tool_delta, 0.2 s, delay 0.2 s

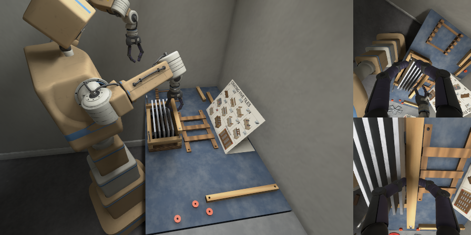R 1 655 790, 1 100 0, 99 -1 16, 19, tips 0 -17 145, 0 18 145. L -247 429 1007, 0 100 0, 77 0 64, 14, tips 0 16 146, 0 -15 146. Base. Camera 821, 1 68 74, 100 -2 0

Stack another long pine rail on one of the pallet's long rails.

R501500507500500500486t500509497i500480492 L500500500500500500499t500499499i500501500
